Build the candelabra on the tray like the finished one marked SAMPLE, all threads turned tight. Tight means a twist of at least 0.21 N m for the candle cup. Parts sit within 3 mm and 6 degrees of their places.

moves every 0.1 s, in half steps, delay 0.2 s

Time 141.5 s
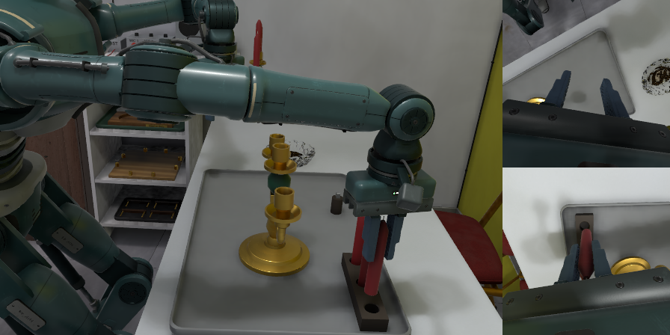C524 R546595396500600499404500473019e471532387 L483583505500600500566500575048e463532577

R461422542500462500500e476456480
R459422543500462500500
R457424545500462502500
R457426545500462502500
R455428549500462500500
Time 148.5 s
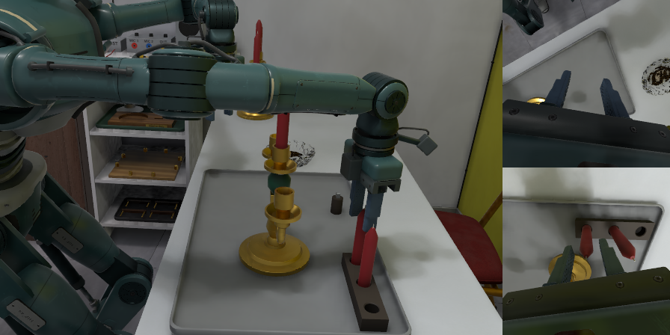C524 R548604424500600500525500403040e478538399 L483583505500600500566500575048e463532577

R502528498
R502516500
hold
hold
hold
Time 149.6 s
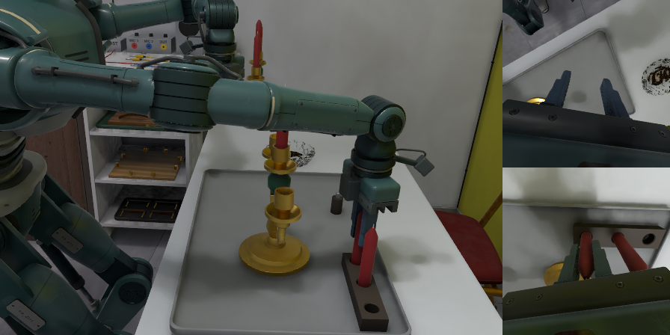C524 R549611423500600500525500403019e478542401 L483583505500600500566500575048e463532577

R500484500500500500495
R498454500
R492426506
R482410518
R472404528e488440486
R466404536
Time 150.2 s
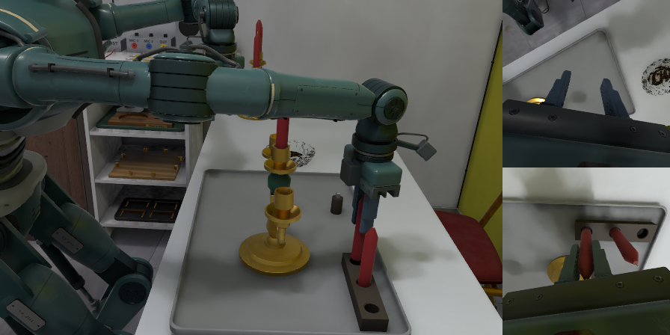C524 R548602424501600500525500403019e478538399 L483583505500600500566500575048e463532577

R459408539
R455412543
R451416547
R449422551
R443428557
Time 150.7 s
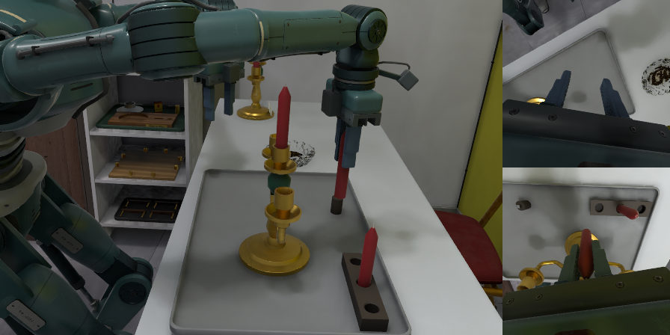C524 R537575435501600500525500403019e473521395 L483583505500600500566500575048e463532577

R439438563
R435456567
R431474571
R433492567
R441504559e498482516
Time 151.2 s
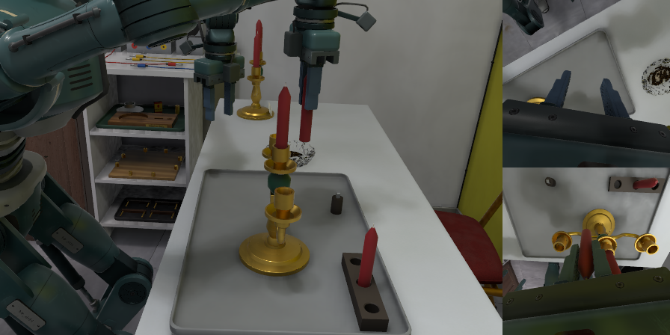C524 R523559450501600500525500403019e470513397 L483583505500600500566500575048e463532577

R459510541
hold
R498500504
R500500500
hold
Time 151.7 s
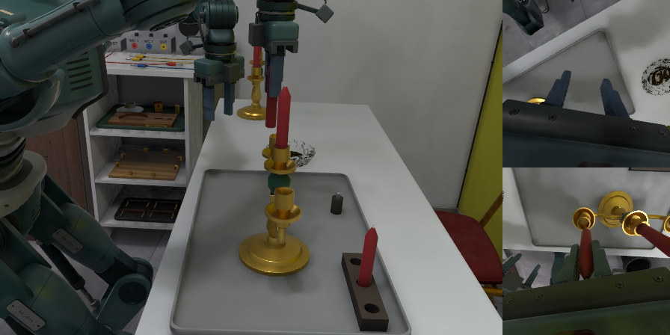C524 R510559463500600500525500403019e470509400 L483583505500600500566500575048e463532577

R508506502
R524516506
R526522508
R514520506
R504516500
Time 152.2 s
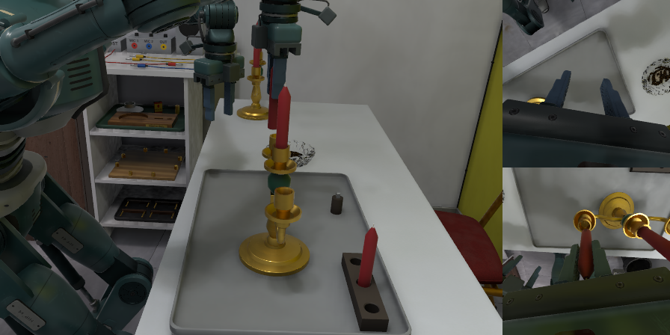C524 R513561464500600500525500403019e472511402 L483583505500600500566500575048e463532577

R500514498
R500516500
R500520500
R500522500
R500522500
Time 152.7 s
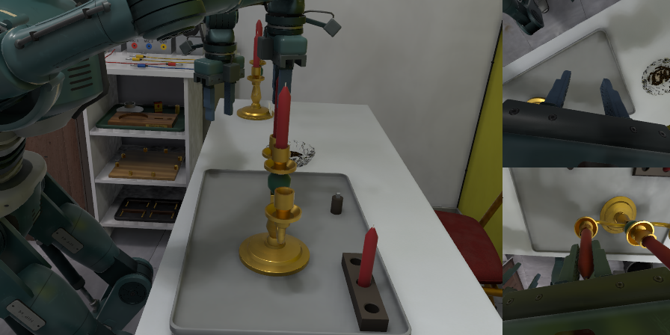C524 R514566464500600500525500403019e472513402 L483583505500600500566500575048e463532577

R500516500
R502508500
hold
hold
R500500500500500500521
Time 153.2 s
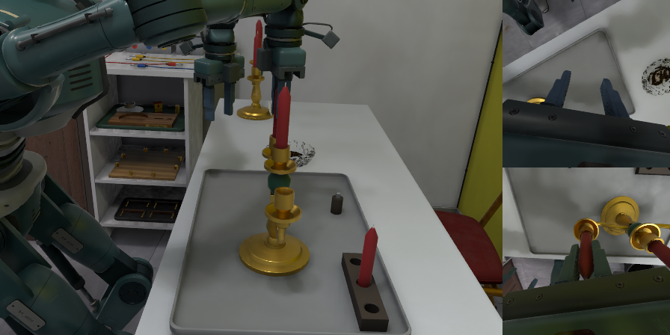C524 R514570464500600500525500403019e473515401 L483583505500600500566500575048e463532577

hold
hold
hold
hold
R500498500
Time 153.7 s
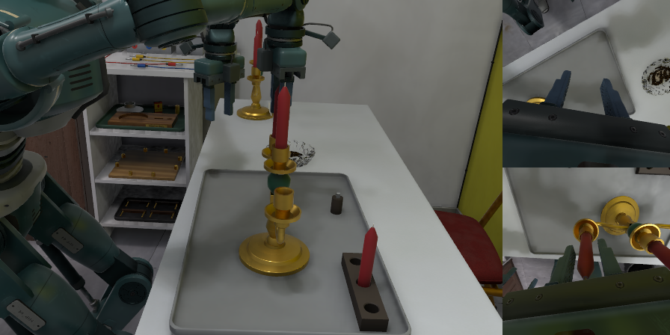C524 R514570464500600500525500403040e473515401 L483583505500600500566500575048e463532577

R500494500
R500470500
R500440500
R498416500
R500408496
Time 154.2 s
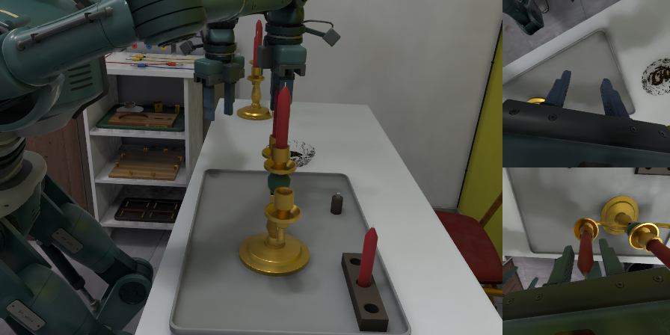C524 R514565464500600500525500403040e472512402 L483583505500600500566500575048e463532577

R514424476
R529450454
R543490433
R551520421
R553540417
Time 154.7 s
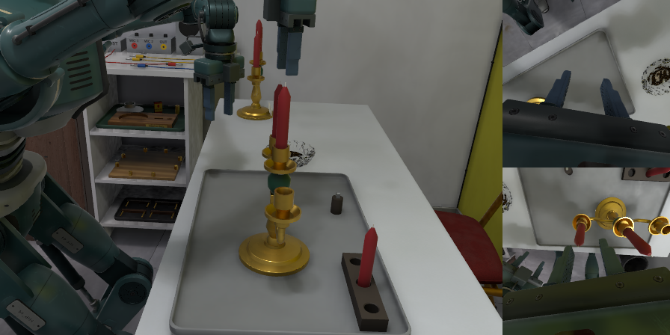C524 R518547458500600500525500403040e470508401 L483583505500600500566500575048e463532577

R551546419
R549552423e498524474
R549556425
R547560427
R545566431
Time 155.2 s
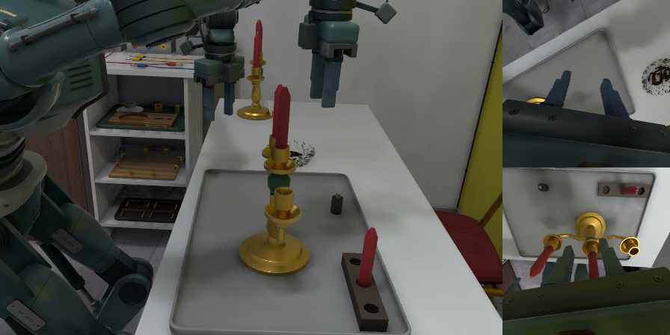C524 R532558435500600500525500403040e470515394 L483583505500600500566500575048e463532577

R543570435
R541572437500500498500
R539576440
R535576444
R531570454
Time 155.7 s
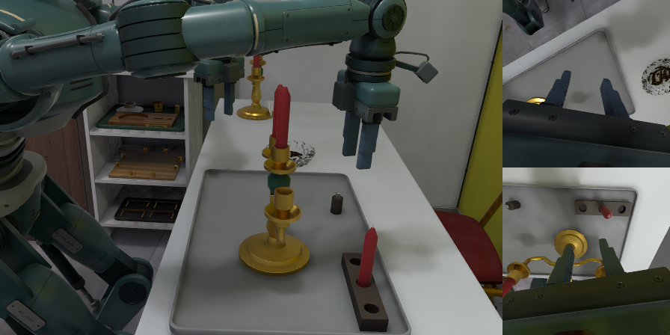C524 R543577417500600500525500403040e473526392 L483583505500600500566500575048e463532577

R524556464
R514532480
R504510494
hold
hold
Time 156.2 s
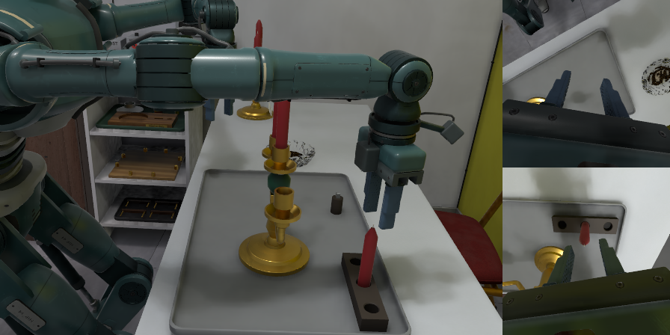C524 R550591407500600500525500403040e475533395 L483583505500600500566500575048e463532577

R500520502
R498542502
R496558502
R496558502
R498552502
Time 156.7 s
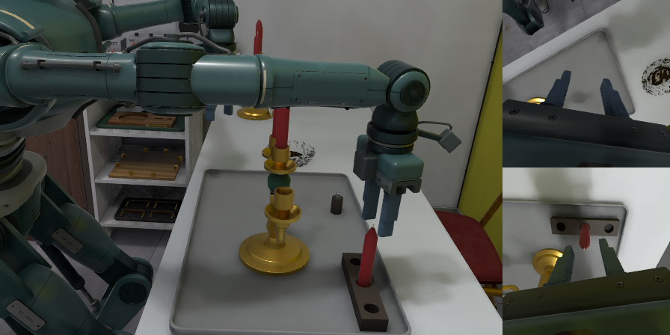C524 R549597407500600500525500403040e475537394 L483583505500600500566500575048e463532577

R498544502
R498534502
R498526502
R500516502
hold
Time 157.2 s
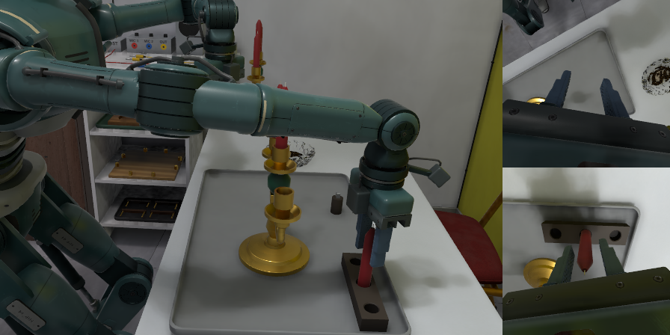C524 R548610408500600500525500403040e476542394 L483583505500600500566500575048e463532577

hold
hold
R500498500500500500475
hold
hold
hold
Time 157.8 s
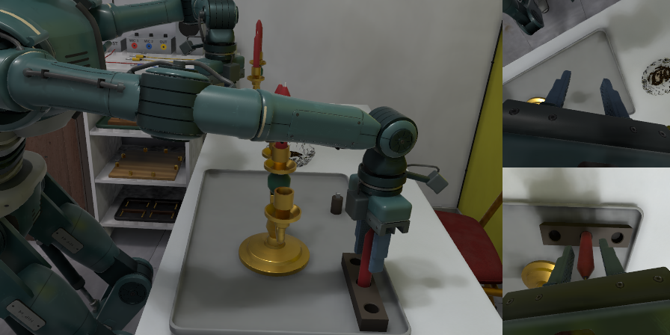C524 R548611408500600500526500403038e476542394 L483583505500600500566500575048e463532577

hold
hold
R500484500
R500454500500500500495
R492424498
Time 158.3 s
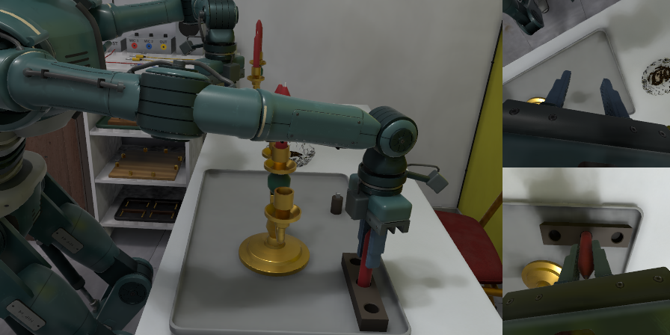C524 R548611408500600500526500403019e476542394 L483583505500600500566500575048e463532577

R480408498
R470402498
R464400498e470444466
R456402495e468444466
R450406495
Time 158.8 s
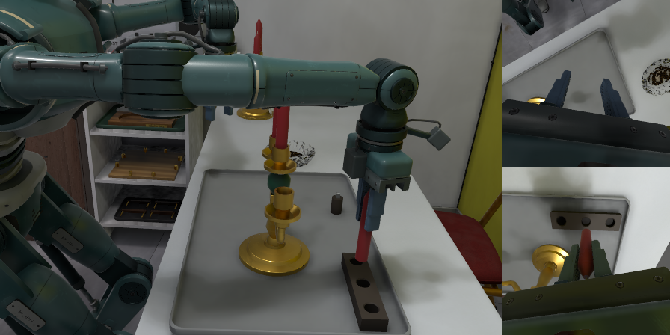C524 R544589408501600500525500403019e470529386 L483583505500600500566500575048e463532577

R444410495
R438412495
R428426495
R416444495
R414470493
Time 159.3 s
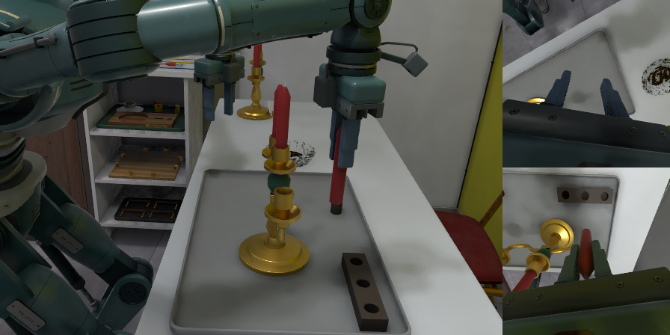C524 R529563407501600500525500403019e459518375 L483583505500600500566500575048e463532577

R422496493
R444508495
R474506498
hold
hold
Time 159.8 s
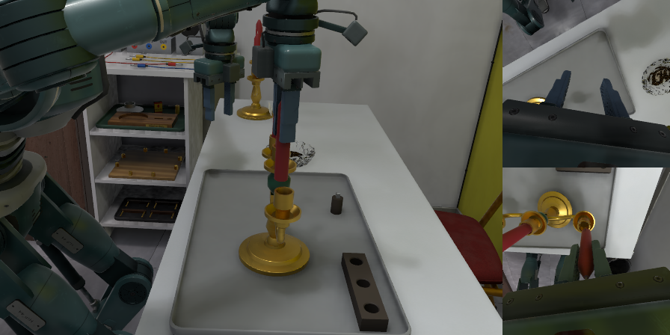C524 R510559406500600500525500403019e449520365 L483583504500600500566500575048e463532577

R502502502498500500500
hold
R508506504
R520518506
R524524508
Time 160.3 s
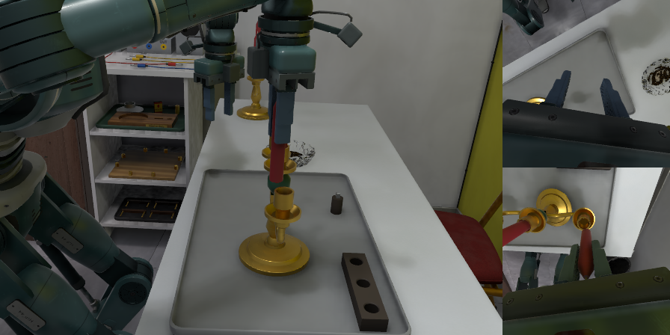C524 R510559406500600500525500403019e449520365 L483583505500600500566500575048e463532577

R514520506
R502514502e498500498
R498514500e496500496
R500516500e496502496
R502520500
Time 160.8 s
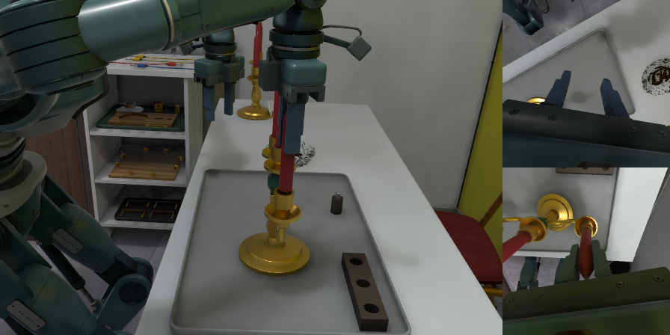C524 R513564407500600500525500403019e451520367 L483583505500600500566500575048e463532577

R500522500
R500522498
R500518498
R500508500
hold
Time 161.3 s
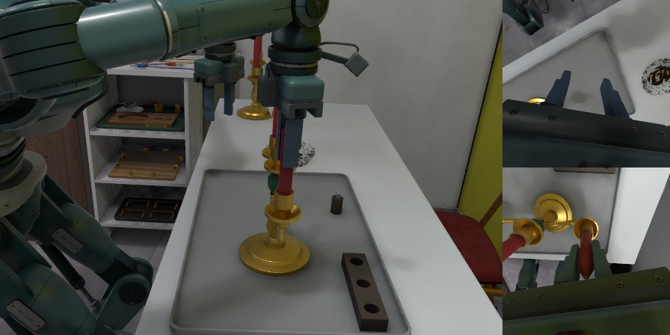C524 R513570407500600500525500403019e451522366 L483583505500600500566500575048e463532577

hold
R500500500500500500521
hold
hold
hold
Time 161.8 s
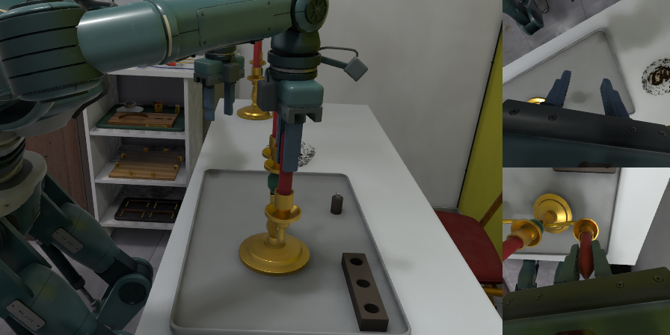C524 R513570407500600500525500403028e451522366 L483583505500600500566500575048e463532577

hold
hold
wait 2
R500482500
R500454500
R498428500
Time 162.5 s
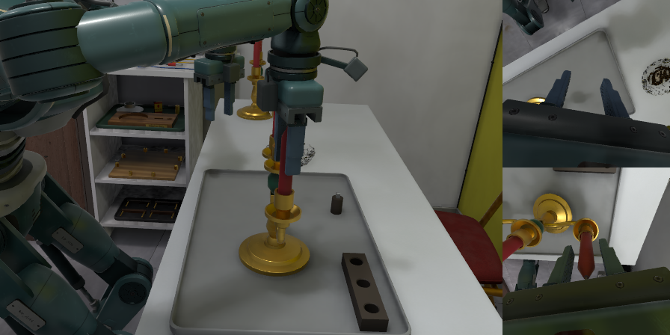C524 R513569407500600500525500403040e451522366 L483583505500600500566500575048e463532577

R490412498
R470418488
R438444475
R416472465e439508455
R409500461e431524449
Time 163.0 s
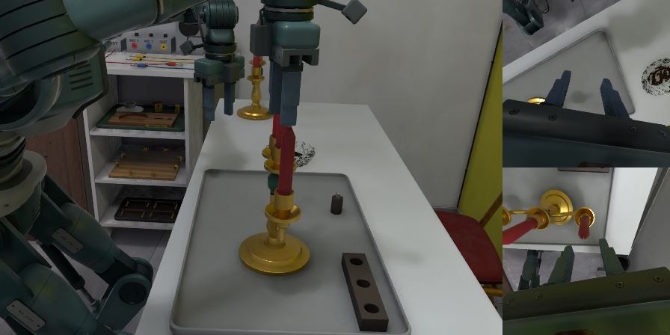C524 R506549404500600500525500403040e447517365 L483583505500600500566500575048e463532577

R414518465e435540451
R426526469e442540461
R450522479
R478512492
R496502498
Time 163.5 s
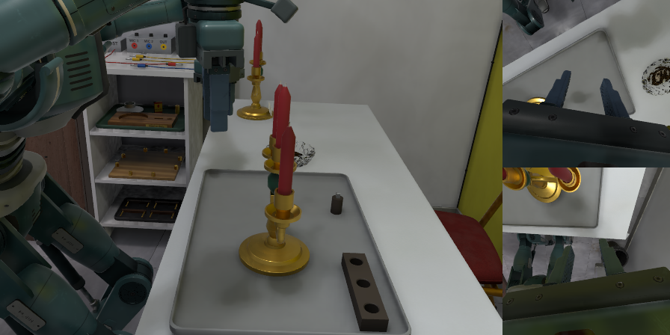C524 R486552396500600500525500403040e431525354 L483583504500600500566500575048e463532577

hold
hold
hold
hold
hold
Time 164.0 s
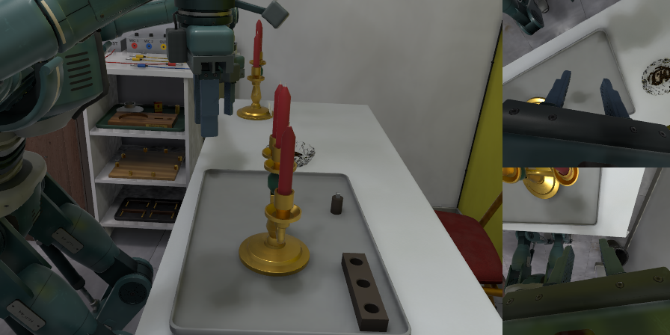C524 R485552396500600500525500403040e430525353 L483583505500600500566500575048e463532577

hold
hold
hold
hold
hold
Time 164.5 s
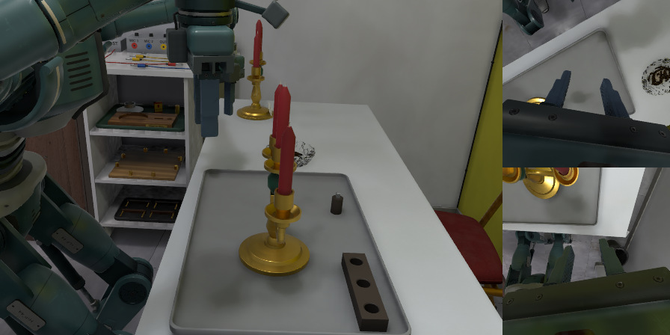C524 R485552396500600500525500403040e430525353 L483583505500600500566500575048e463532577

done
